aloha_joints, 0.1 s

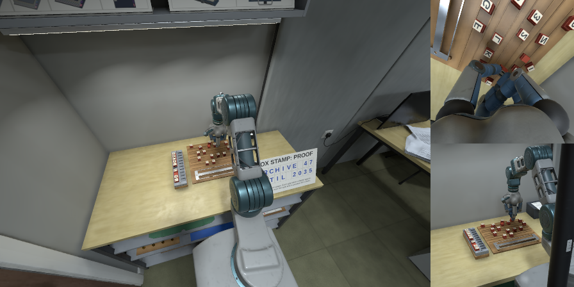R joints 8 -6 37 88 -1 55 11, 665 -34 80, 0 1 -100, 98 -20 0, 13, tips 0 -16 157, -23 0 97, 0 17 159, 15 0 128. Torso joints 579. Base. Camera 18 143 753, 68 -17 -71, -24 -97 0
[0.144, -0.111, 0.648, 1.538, -0.023, 0.957, 0.192, 0.08, 0.000, -0.016, 0.157, -0.023, 0.000, 0.097, 0.000, 0.017, 0.159, 0.015, 0.000, 0.128, 0.579, 0.000, 0.000, 0.000]

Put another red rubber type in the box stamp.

[0.008, -0.051, 0.656, 1.522, -0.083, 0.963, 0.713, 0.00, 0.000, -0.011, 0.155, -0.023, 0.000, 0.098, 0.000, 0.008, 0.155, 0.018, 0.000, 0.125, 0.579, 0.000, 0.000, 0.000]
